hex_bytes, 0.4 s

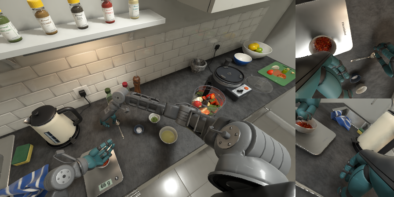R -228 694 378, 0 100 0, -90 0 -44, 20, tips 15 30 124, 23 64 126, 6 64 125, -10 40 66. L -179 602 223, 66 1 75, 1 -100 0, 27, tips 15 -26 124, 24 -68 125, 7 -68 125, -10 -40 66. Base. Head -63 50. Camera 733, 0 77 64, 100 0 0

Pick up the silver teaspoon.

96B68C8238057F085ECC7800800800800800800800800800800800800800800800800800800B7F800800800800800800800800800800800800800800800800800
